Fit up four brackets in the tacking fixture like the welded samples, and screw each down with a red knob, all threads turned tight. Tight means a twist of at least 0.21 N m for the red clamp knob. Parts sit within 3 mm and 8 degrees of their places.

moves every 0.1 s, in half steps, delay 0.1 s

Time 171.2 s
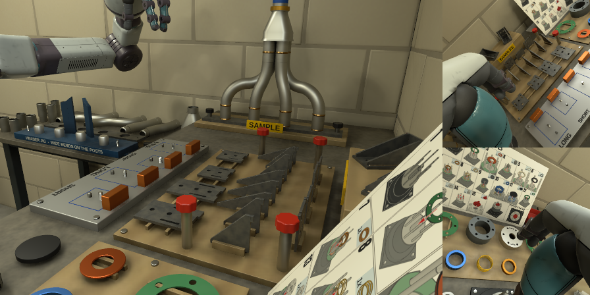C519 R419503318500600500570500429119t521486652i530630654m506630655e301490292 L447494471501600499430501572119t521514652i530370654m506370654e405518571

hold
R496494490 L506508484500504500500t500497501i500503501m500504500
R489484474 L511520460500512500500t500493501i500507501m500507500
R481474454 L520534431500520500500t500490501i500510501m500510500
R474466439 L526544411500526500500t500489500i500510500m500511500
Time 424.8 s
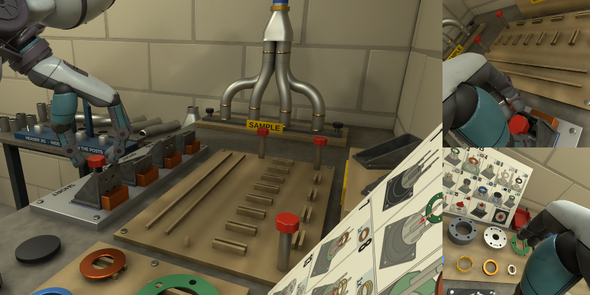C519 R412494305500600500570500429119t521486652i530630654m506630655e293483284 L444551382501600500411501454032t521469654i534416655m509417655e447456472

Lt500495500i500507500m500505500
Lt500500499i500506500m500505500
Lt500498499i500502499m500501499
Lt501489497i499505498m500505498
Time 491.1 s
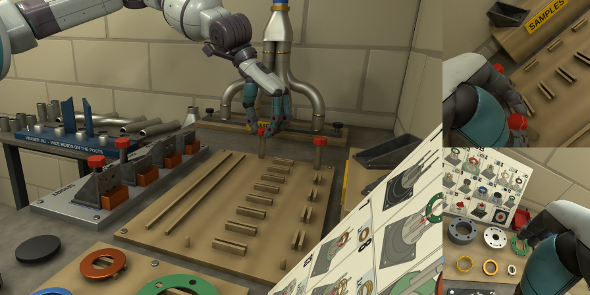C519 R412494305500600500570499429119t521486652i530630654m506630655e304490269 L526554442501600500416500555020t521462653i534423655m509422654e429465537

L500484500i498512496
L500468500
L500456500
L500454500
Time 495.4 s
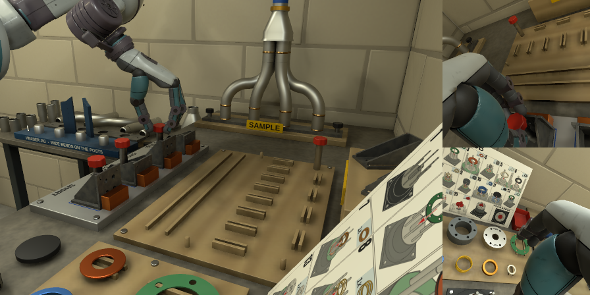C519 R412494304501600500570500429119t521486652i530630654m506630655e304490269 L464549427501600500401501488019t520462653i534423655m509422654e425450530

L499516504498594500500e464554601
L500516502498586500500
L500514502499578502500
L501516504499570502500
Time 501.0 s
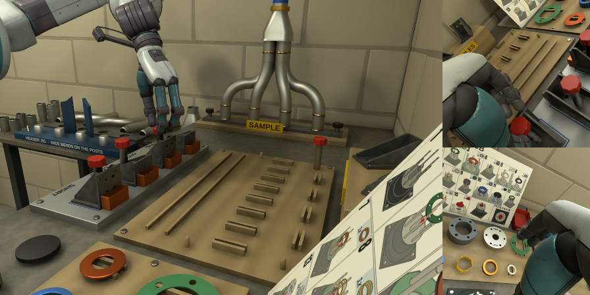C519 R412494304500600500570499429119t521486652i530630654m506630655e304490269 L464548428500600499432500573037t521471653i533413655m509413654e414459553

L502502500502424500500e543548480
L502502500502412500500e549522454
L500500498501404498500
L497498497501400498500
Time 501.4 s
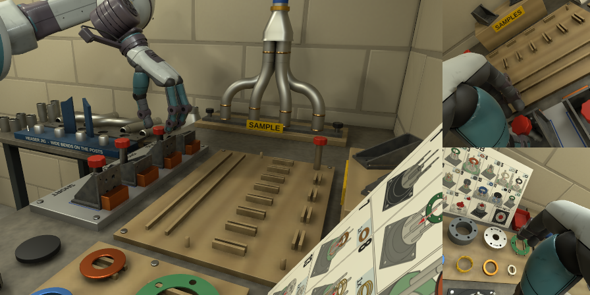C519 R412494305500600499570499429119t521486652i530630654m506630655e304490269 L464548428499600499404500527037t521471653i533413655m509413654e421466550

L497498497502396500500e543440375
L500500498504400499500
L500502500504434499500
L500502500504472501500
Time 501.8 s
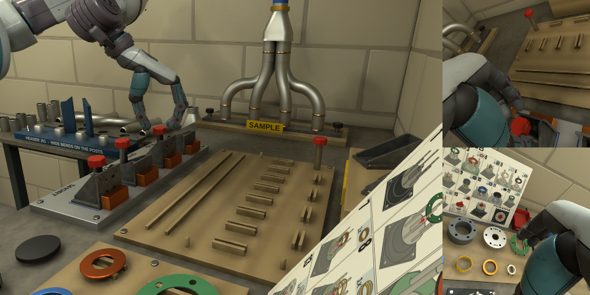C519 R412494304500600500570499429119t521486652i530630654m506630655e304490269 L464548428501600498410500456037t521471653i533413655m509413654e430454525

hold
hold
L498500500
hold
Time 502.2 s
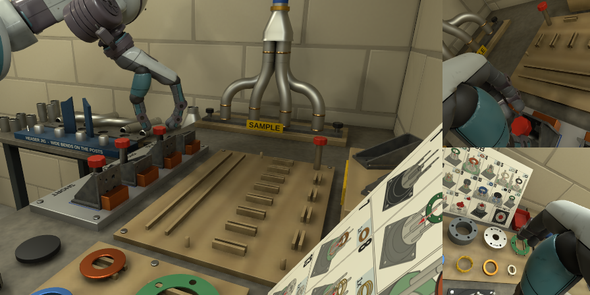C519 R412494305500600499571499429119t521486652i530630654m506630655e304490269 L464548428500600499411500454037t521471653i533413655m509413654e430453523

L500502498
hold
hold
L500500500
hold
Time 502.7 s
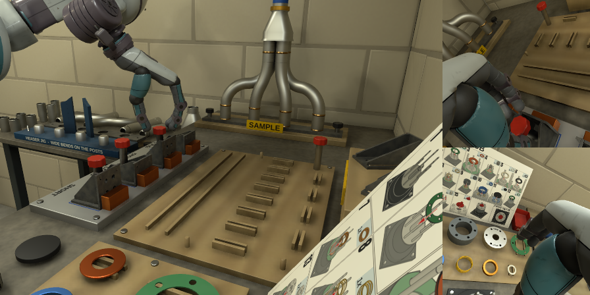C519 R412494305500600500570499429119t521486652i530630654m506630655e304490269 L464548428500600500411500454037t521471653i533413655m509413654e430453523

hold
L500508500t500497500i500505499m500503500
L500516500t500495500i500506499m500504500
L500514500m500504500
Lt500496500i500504500m500504500
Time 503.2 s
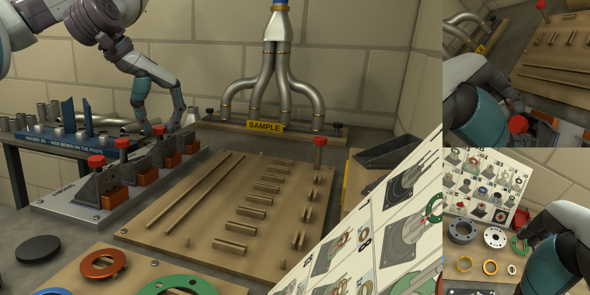C519 R412494305500600500570499429119t521486652i530630654m506630655e304490269 L464550428500600500411500454030t521467653i533418654m509416654e431454522

Lt500497500m500504500
Lt500501500i500503500m500504500
Lt500502500i500504500m500504500
Lm500501500
Lt501492498m500503498
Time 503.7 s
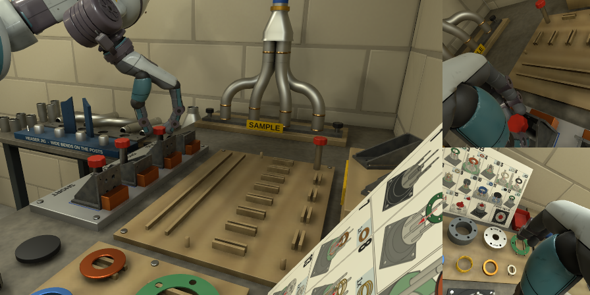C519 R412494305500600500571499429119t521486652i530630654m506630655e304490269 L464550428500600500411500454024t521467653i534422654m509421654e431454522

L500500500500508500500t502482496i499506498m500507497
L500500500500544500500t502479495i499508497m500508497
L500500500500582500500t501485497i499506498m500506498
L500500502498602499500t502484496i499507498m500508498e463560624
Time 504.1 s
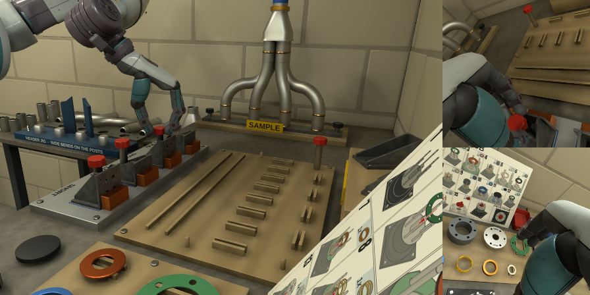C519 R412494304500600500571500429119t521486652i530630654m506630655e304490269 L464550428500600501404500472020t521463653i534423654m509422654e430455525

L500500502498604499500t502480494i498509497m499510496
L502500501498600500500t502478493i498511497m499511496e454554605
L502502500498594500500i498511496e450510575
L502500500496586501500e454482548
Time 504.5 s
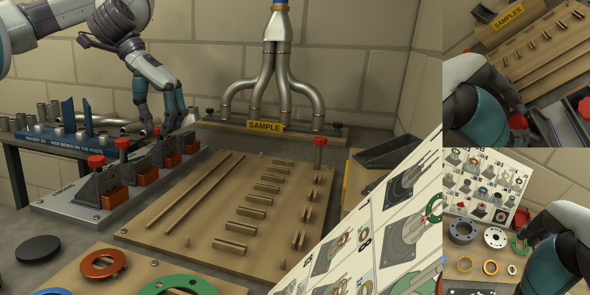C519 R412494305500600500571499429119t521486652i530630654m506630655e304490269 L464550428501600501409500541019t523463653i533423654m508423654e422465547

L502500500496574501500m500509496
L502500500498564500500e484502520
L502500500498558500500
L502500500498558500500
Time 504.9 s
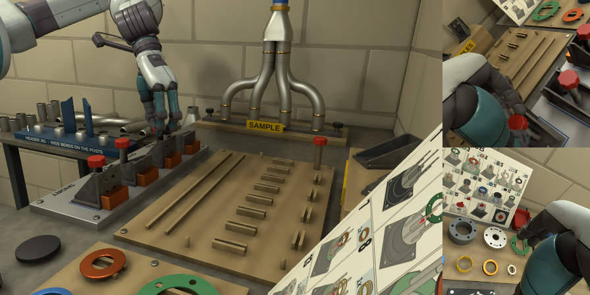C519 R412494305500600500571499429119t521486652i530630654m506630655e304490269 L464550428502600500441501581019t522463653i533423654m508423654e416463554

L502500500499558502500
L502500500499558502500
L501500498499560502500t500478493
L501500498499564502500
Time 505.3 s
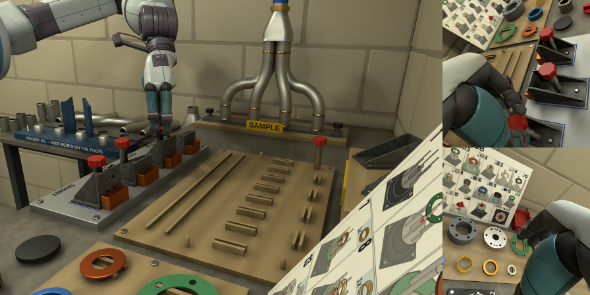C519 R412494305500600500570499429119t521486652i530630654m506630655e304490269 L464550428502600500478501597019t523463653i533423654m509423654e417469556

L501500498500570502500
L501500498500576502500
L501500498500586502500
L501500498500598502500
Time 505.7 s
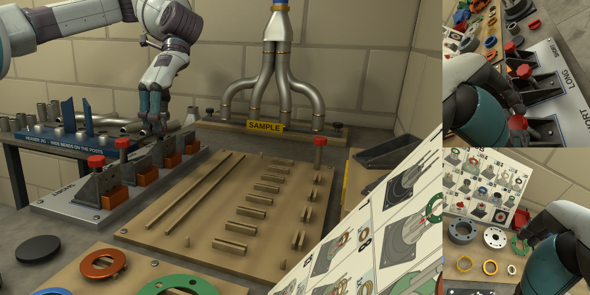C519 R412494305500600499570499429119t521486652i530630654m506630655e304489269 L464550428502600499528500596019t523463653i533423654m509423654e423476552

L501500498500608502500
L501500496500612502500
L499500496502612501500
L499500496502612501500t499478493
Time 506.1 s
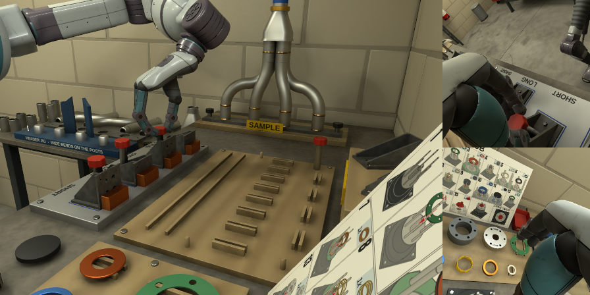C519 R412494305500600499570499429119t521486652i530630654m506630655e304489269 L464551428501600498586500552019t523463653i533423654m509423654e434478537

L499500496504612501500
L500500498504612499500
L499500496504614499500
L500500498504614499500
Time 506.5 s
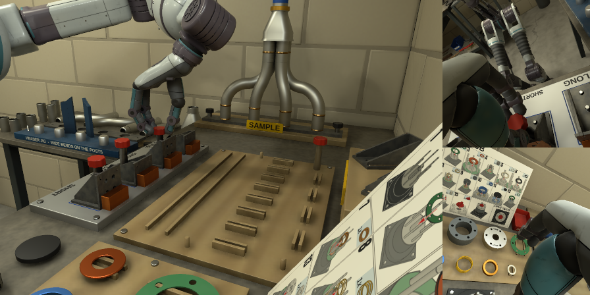C519 R412494305500600499570499429119t521486652i530630654m506630655e304489269 L464551428501600497597499476019t522462653i533423654m509423654e442476517

L498500499504612499500
L498500499504610499500
L498500499504582499500e504496474
L498500499503540497500
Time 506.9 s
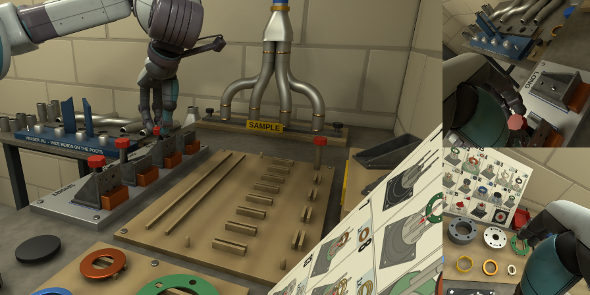C519 R412494304500600500570500429119t521486652i530630654m506630655e304489269 L464551428499600498553499415019t522463653i533423654m509423654e444474506

hold
hold
L498498500t499483495i499508498m500508497
L498494500500496500500t499492498i500504499m500504499
L500488500500484500500t500501500i499500500m499500500
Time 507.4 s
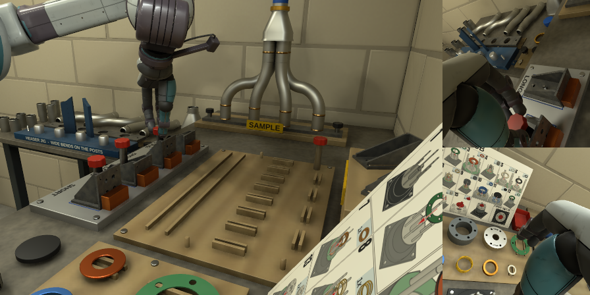C519 R412494305500600500570499429119t521486652i530630654m506630655e304490269 L464551428500600499545499411020t522463653i534423654m509423654e445474505

L500484500500466500500i499500500m500499500
L500486500500436500500i500499500
L500494500500408500500t500500499m500500499
L500500500500394502500t500502500i500498500m500498500
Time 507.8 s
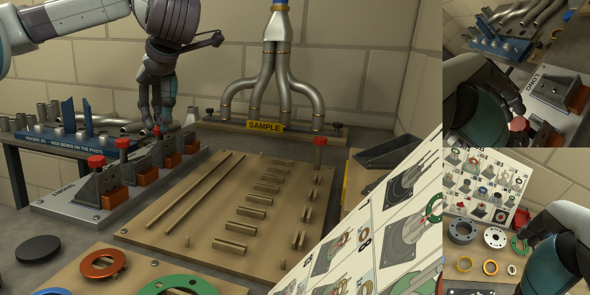C519 R412494305500600500571499429119t521486652i530630654m506630655e304490269 L464548428501600499565499424023t521465653i533421654m509421654e444473506

L500502500499392502500t500506500i500494500m500494500
L500500502498392500500i500493500m500493501
L500500502498392500500
L500498502498390500500
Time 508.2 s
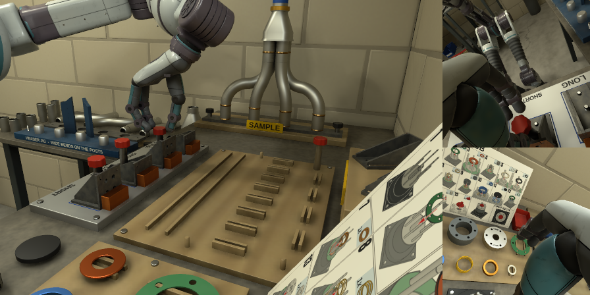C519 R412494304500600500571500429119t521486652i530630654m506630655e304490269 L464549428501600500599499489033t521469653i534416654m508416654e442475517

L500500502498390500500m501499500e460518604
L500500502496392501500t500501501
L499500502496392501500
L498500500496394499500
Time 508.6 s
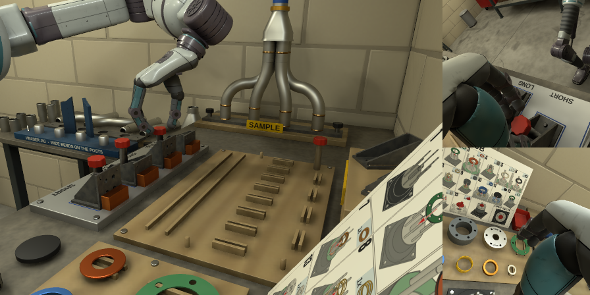C519 R412494305500600500570500429119t521486652i530630654m506630655e304490269 L464548428501600501579499561036t521471653i534414654m509414655e434477535

L498498500498400499500
L498498500498410499500
L498498499498418499500
L500500498498424499500
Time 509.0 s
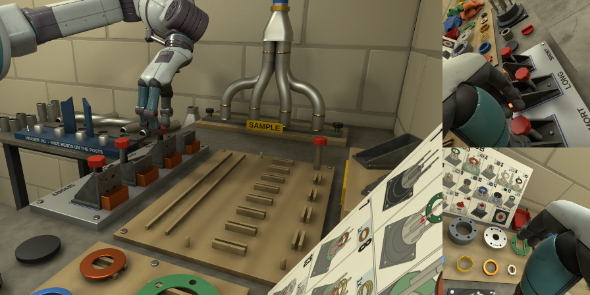C519 R412494305500600500571499429119t521486652i530630654m506630655e304490269 L464548428500600501521499598037t521471654i534414654m509414655e424475551

L500500498498432499500
L498500500498438499500
L498500500500442498500e472436496
L498500500500444498500
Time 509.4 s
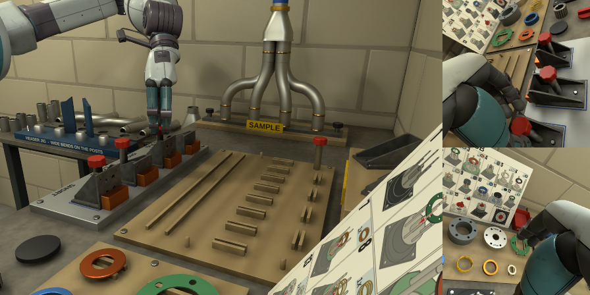C519 R412494305500600500570500429119t521486652i530630654m506630655e304490269 L464548428500600500472500596037t521471654i534414654m509414655e417468556

L500500498500444498500
L498502500501444498500
L498500500501444498500e504482481
L500500500501438498500e521526495
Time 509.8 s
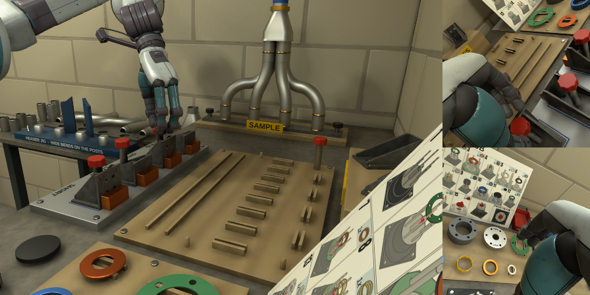C519 R412494304500600500570499429119t521486652i530630654m506630655e304490269 L464548428500600499437501578037t521471654i534414654m509414655e413455551

L502502500501426498500e540552489
L502502501502416500500e550546468
L500500500502406500500e551506437
L500500498502400500500
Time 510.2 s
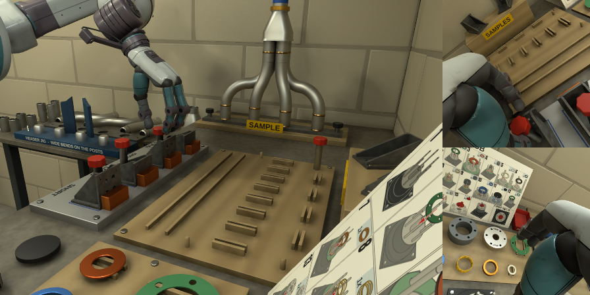C519 R412494305500600499570499429119t521486652i530630654m506630655e304490269 L464548428500600499407500538037t521471654i534414654m509414655e420462549

L499498496503396497500
L499500496504396499500
L498500499504426499500e527466405
L498502500
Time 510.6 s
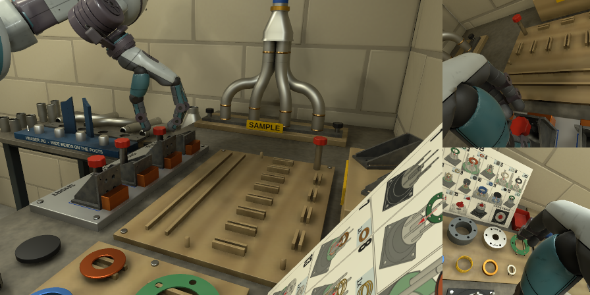C519 R412494304500600500570499429119t521486652i530630654m506630655e304490269 L464548428500600498405499467037t521471654i534414654m509413655e428453528

L500500502
L499500502502500500500
L498500500
hold
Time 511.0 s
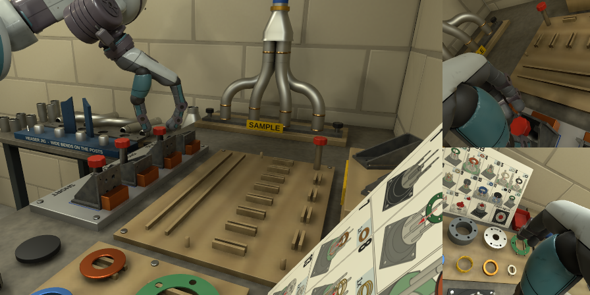C519 R412494305500600499571499429119t521486652i530630654m506630655e304490269 L464548428501600499411500454037t521471654i534414654m509413655e430452522

Lt500498500m500502500
L500506500t500494500i500504500m500505500
L500514500500500502500t500494500m500505500
L500514500t500494500i500504500m500506500
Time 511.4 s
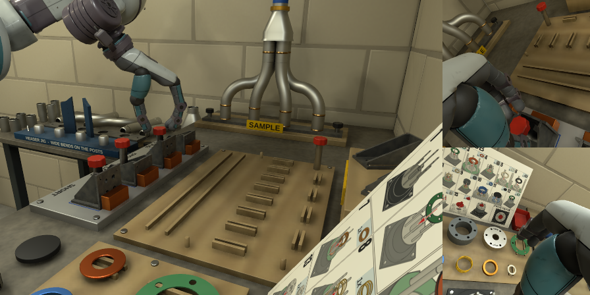C519 R412494304500600500570499429119t521486652i530630654m506630655e304490269 L464549428501600500411500454033t521469654i534415654m509416655e430452522

Lt500495500i500504500m500506500
Lt500500499i500504500m500506500
Li500505500m500501499
Li500505500
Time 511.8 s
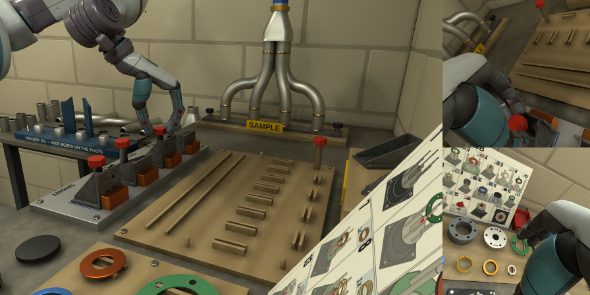C519 R412494304500600500570499429119t521486652i530630654m506630655e304490269 L464550428500600500411500454024t521465654i534420654m509421655e431453521

Li500505500
Lt501493499i499502499m499505499
L500500498500502500500t502485497i499505498m499508498
L500500498500536500500t502482495i498506497m499509497
L500500500500578500500t502484496i499507498
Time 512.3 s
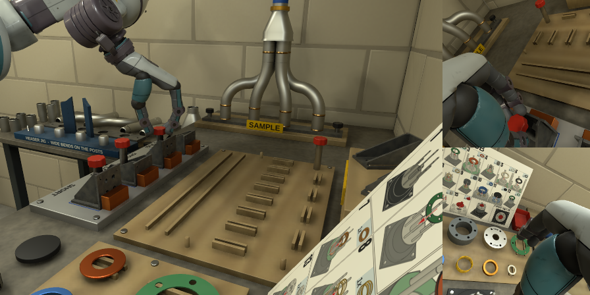C519 R412494305500600500570499429119t521486652i530630654m506630655e304490269 L464551428500600500411500454021t521464653i534423654m509423654e431453521

L500500502498602500500t502481495i499509497m500510496
L500500502498604500500t502479494i499510497m500511496
L500500500498596499500t502477493i498511497m500512496
L500500500496588499500e456530578
